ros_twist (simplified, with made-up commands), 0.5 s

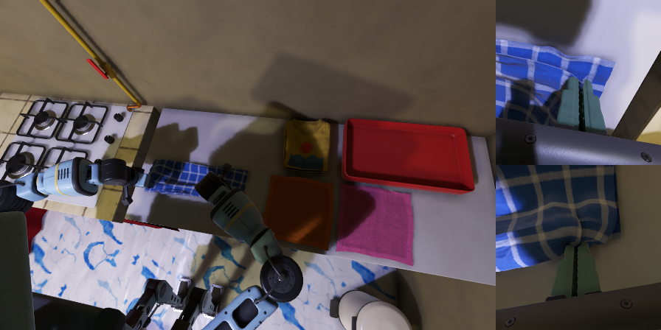R 535 -251 56, 8 0 -100, 0 -100 0, 2. L 541 72 56, 8 0 -100, 0 100 0, 3. Base. Camera 370 -456 898, 33 15 -93, 16 -98 -11

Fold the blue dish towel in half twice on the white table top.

right_twist: {linear: {x: -0.018, y: 0.000, z: -0.060}, angular: {x: 0.00, y: 0.15, z: 0.00}}
right_gripper: {position: 0.003}
left_twist: {linear: {x: -0.017, y: 0.000, z: -0.059}, angular: {x: 0.00, y: 0.16, z: 0.00}}
left_gripper: {position: 0.003}
cmd_vel: {linear: {x: 0.000, y: 0.000}, angular: {z: 0.000}}
